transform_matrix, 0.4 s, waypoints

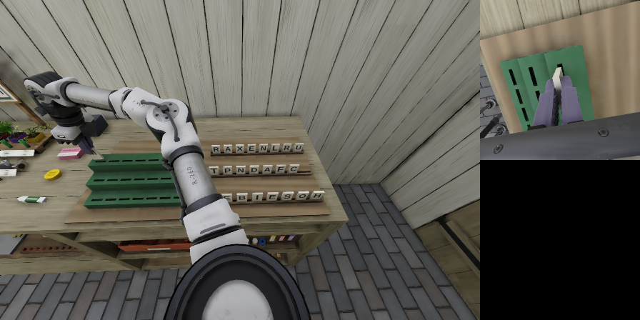R 690 516 186, 0 19 -98, 100 1 0, 6. Base. Camera 249 -3 596, 67 -2 -74, -3 -100 0
matrix: -0.007 1.000 -0.005 0.690 0.981 0.008 0.193 0.516 0.193 -0.003 -0.981 0.186; gripper: 0.006
base: 0.000 0.000 0.000

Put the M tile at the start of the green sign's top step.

matrix: -0.007 1.000 -0.005 0.691 0.981 0.008 0.194 0.518 0.194 -0.003 -0.981 0.166; gripper: 0.000
